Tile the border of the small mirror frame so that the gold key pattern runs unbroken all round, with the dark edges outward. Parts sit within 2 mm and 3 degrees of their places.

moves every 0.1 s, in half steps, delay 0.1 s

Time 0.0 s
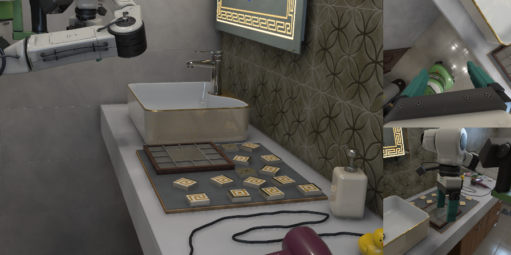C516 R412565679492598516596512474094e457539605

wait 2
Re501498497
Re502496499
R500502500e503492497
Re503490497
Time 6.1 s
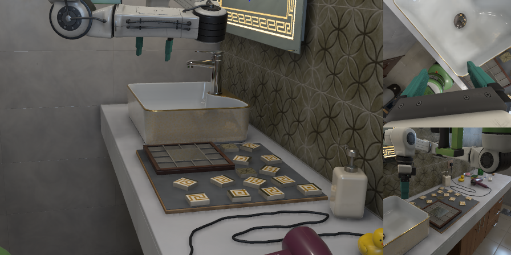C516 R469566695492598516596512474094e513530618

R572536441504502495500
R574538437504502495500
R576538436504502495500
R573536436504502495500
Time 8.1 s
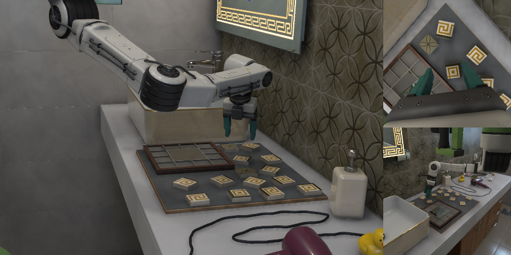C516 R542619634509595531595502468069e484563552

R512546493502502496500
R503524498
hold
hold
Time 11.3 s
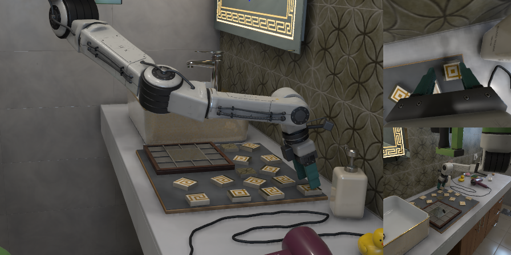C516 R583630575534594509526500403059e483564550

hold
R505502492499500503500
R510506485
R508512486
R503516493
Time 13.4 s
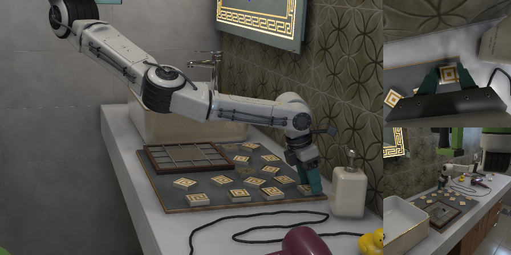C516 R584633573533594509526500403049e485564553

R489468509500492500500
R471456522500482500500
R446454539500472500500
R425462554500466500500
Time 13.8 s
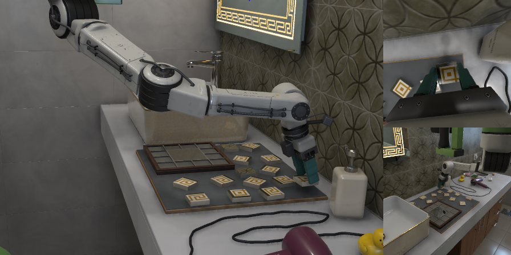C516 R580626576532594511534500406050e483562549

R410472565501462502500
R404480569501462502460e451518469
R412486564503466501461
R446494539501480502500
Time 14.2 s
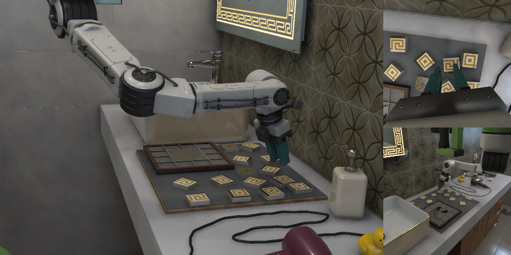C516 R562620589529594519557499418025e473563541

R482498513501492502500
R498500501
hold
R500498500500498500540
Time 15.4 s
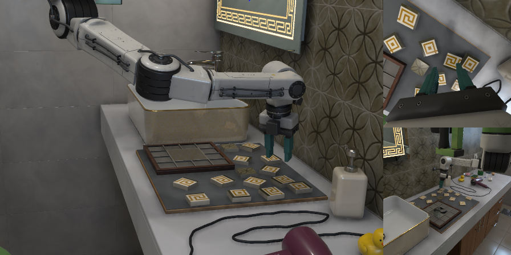C516 R564617586509599515586500449048e482555545

R523506477483466507500
R525508476482466506500
R525512476484466505500
R525514476483466503500
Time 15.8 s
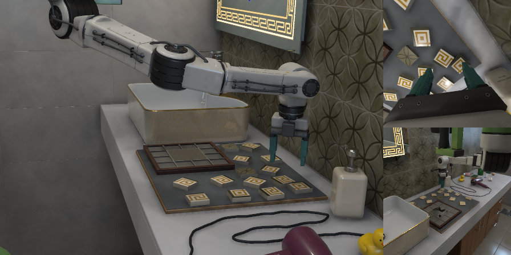C516 R569619581501600504596500472070e490550551

R523518477481466504500
R522520478482466501500
R520522483481466500500
R518526483481466500500
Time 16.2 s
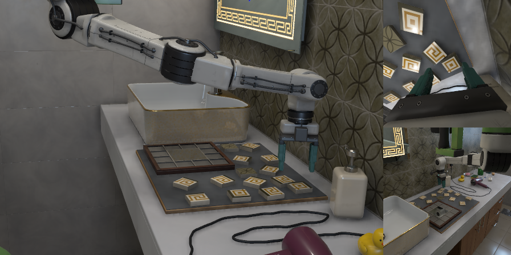C516 R574623577500600492600500497070e496548559

R513526487483466499500
R510528489484468496500
R506522494485470495500
R503516498486474497500
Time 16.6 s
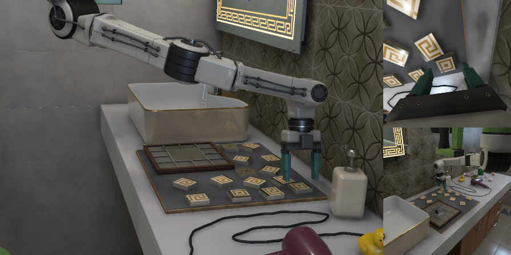C516 R577629574505598480598500521070e498549562

R502508496492486498500
hold
R499500498500500500500
hold
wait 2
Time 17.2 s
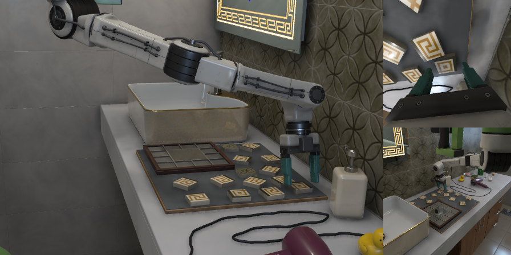C516 R577631574508597475595500530070e498549562

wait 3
R498510501500500500460
R498518501500500500460
R498514501500500500460
hold
R500500500500498500460
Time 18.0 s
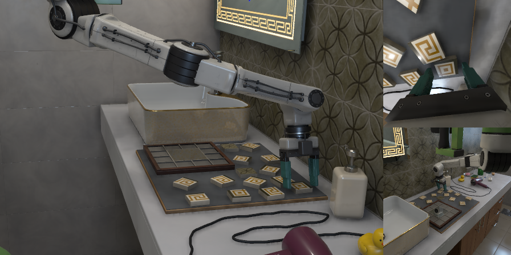C516 R577633574508597475595500530069e498550563

R500500500500500500460
R500500500500500500460
R498498501500500500490
R498488501500500500490
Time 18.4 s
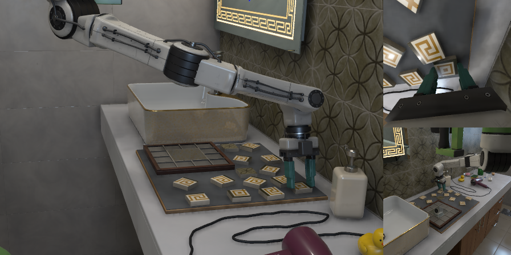C516 R577633574508597475595500530049e498550563

R497474502500498500490
R484460512500488500500
R466454525500476500500
R442458544500468500500e467480445
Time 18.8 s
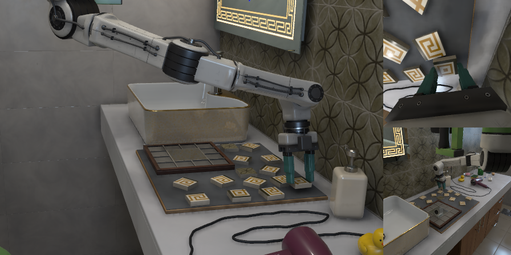C516 R576629575509597476594500534049e497548560

R424466557501466502500
R414474563501464502500
R412480564499464503500
R410486565499464503500
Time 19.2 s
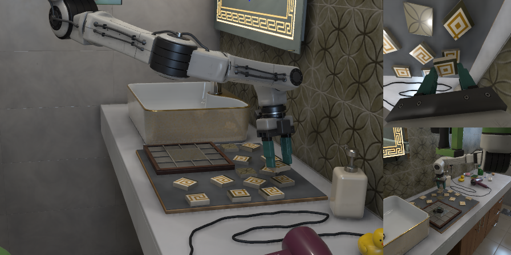C516 R561621586515597479583499556049e489543548

R412488566501464502500
R412490566501464502500e485494483
R412494566500464500500e489500490
R412496566500464500500
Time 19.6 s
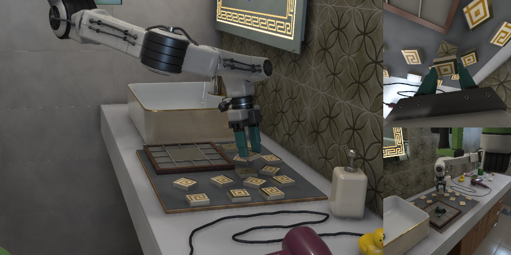C516 R542619599520597483565500576049e485540543

R412496566501466502500
R412498566501466502500
R412498566500464500500
R412500566500464500500e518512522
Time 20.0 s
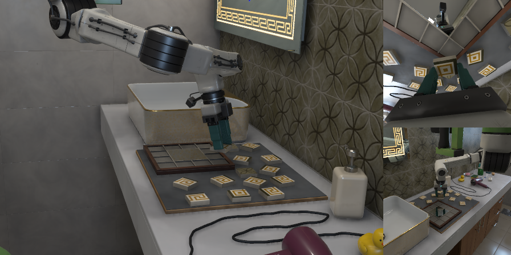C516 R524618613523597489544500590049e486540543

R412502566501464502500
R412506566501464502500
R410506565500464500500
R410508565500464500500
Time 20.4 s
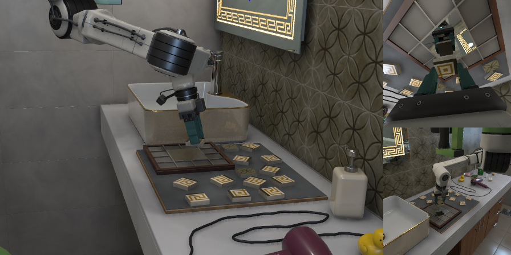C516 R505619627526597495519500598049e490542549

R412512564500464500500e537532566
R417516561498466501500e536540572
R426520556501466502500
R446524542501468502500
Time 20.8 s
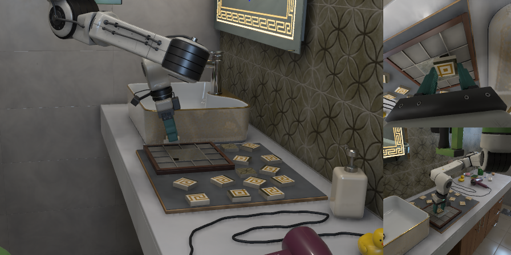C516 R487621640526597502493500600049e498548563

R464524526500474500500
R482516513500484500500
hold
hold
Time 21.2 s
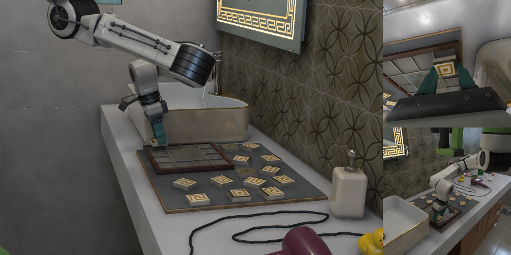C516 R478626647525597507474500597049e502552571

hold
R492498498500502500500
R485498495
R488498495
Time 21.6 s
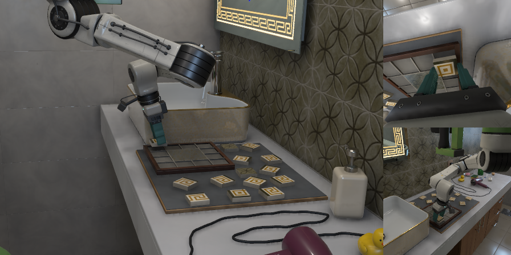C516 R477626647525597507474500597049e502552571

hold
hold
R500508500
R498518501
R499522503
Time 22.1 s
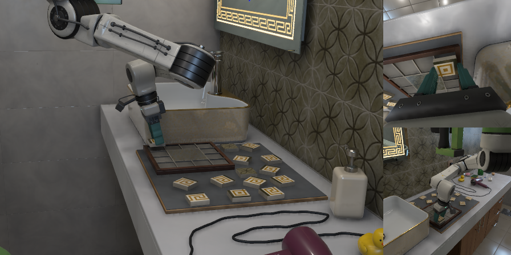C516 R476626646525597507474500597049e501553571

R500518500
R500510500
hold
hold
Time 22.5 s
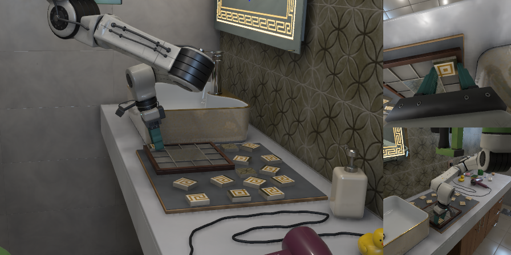C516 R476630646525597507474500597049e501555571

R500500500500500500521
hold
hold
hold
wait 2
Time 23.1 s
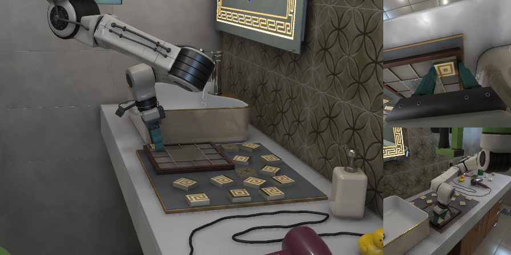C516 R476630646525597507474500597060e501555572

hold
hold
R500492500e498502497
R500480500
R511468496500504500500
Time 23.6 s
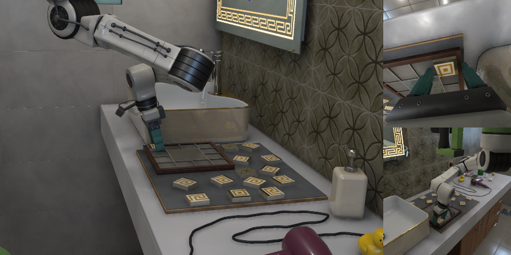C516 R476630646525597507474500597070e501555571

R530460492501512497500
R556460485501518497500
R580468478501520497500e486462457
R596478473501522497500e481464453
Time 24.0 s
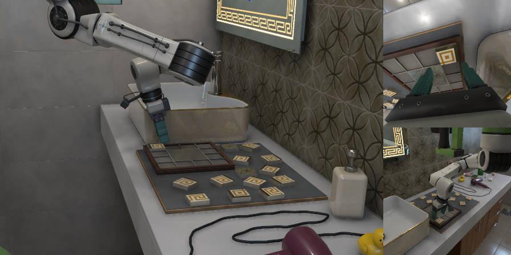C516 R482622645527596505482500598070e501549568

R600486473500522496500e483474459
R601492475500522496500
R600498473501522497500
R600500473501520497500
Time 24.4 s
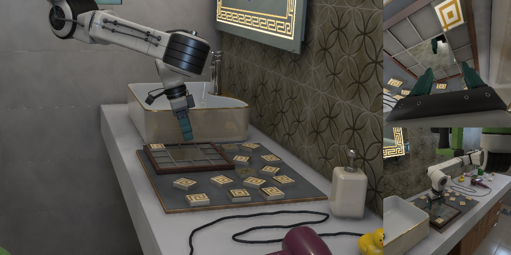C516 R503619639529596501498500600070e498543559

R600504473500520496500
R600510473500522496500e497502495
R599516474500522496500e499512503
R592524475500522496500e503516510
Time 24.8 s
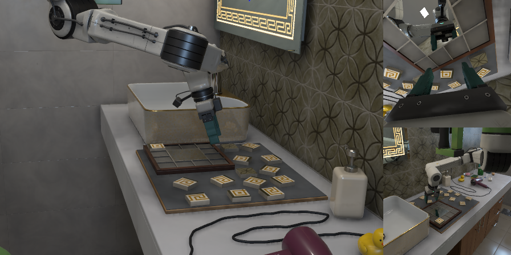C516 R525620633531595496513500599070e496541557

R584530478500522496500e506518515
R566536482498520497500e507526519
R540536488498516497500
R518528494501512497500
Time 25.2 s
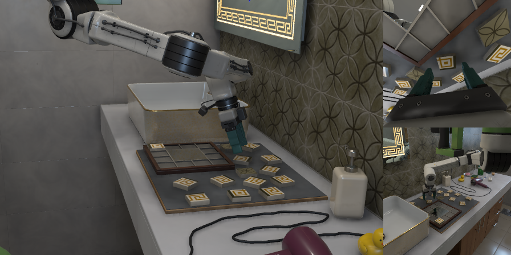C516 R542626629532594490529500596070e497545560

R505514497501506497500
hold
hold
hold
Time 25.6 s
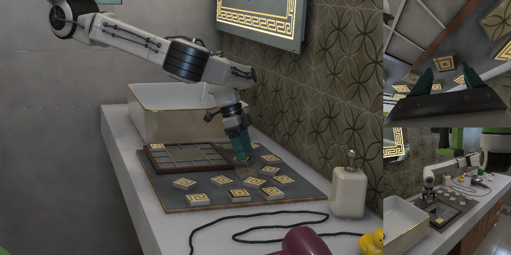C516 R545630628533594488534500594070e498548561

R501508502500500500460
R499518503500498500460
R498514501498498501460
hold
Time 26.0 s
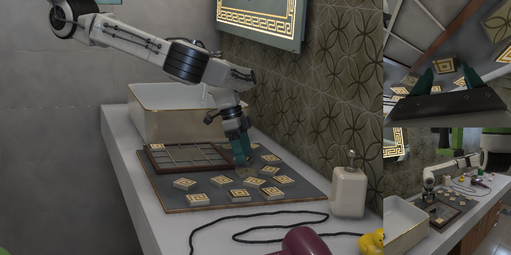C516 R545633628533594488533500594070e498549562

R500500500500500500460
R500500500500500500460
R498500501500500500460
R498498501500500500490
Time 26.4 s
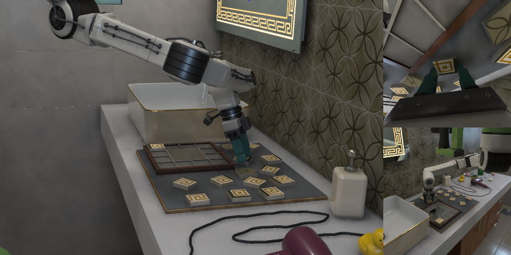C516 R545633628533594488533501594049e498549562

R498488501500500500490
R500476500500502500490
R498472497500514500500
R493472492500528500500
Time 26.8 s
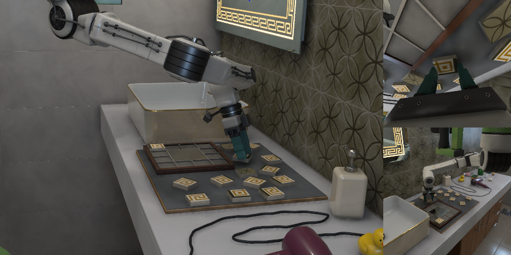C516 R544630628532594487535500594049e498548562

R482474490500536500500
R474476483500538500500
R468482477500540500500
R465486477500540500500e490510487
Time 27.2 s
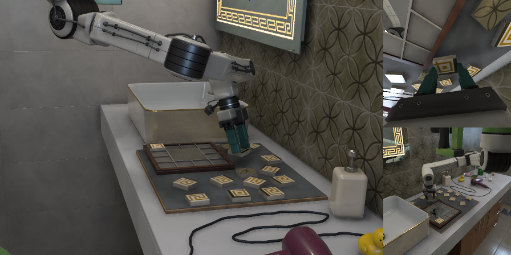C516 R540625625528594480558500582049e498546562

R463490478500540500500e489516490
R463494478500540500500
R463498478500540500500
R463502478500540500500
